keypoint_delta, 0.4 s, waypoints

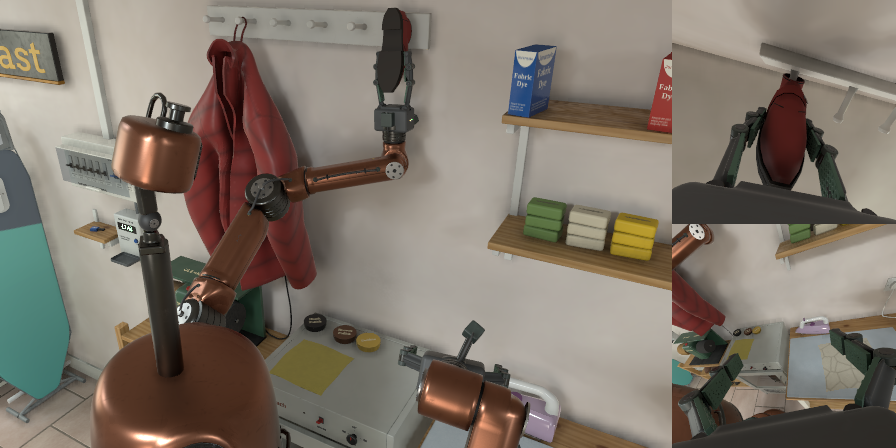R 203 667 810, 23 49 84, 95 6 -30, 138. L 144 246 1481, -3 -100 8, -87 6 49, 63. Camera 1181, -1 43 90, 100 2 0

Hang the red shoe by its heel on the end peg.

R500500501 L505510505519501512497502525
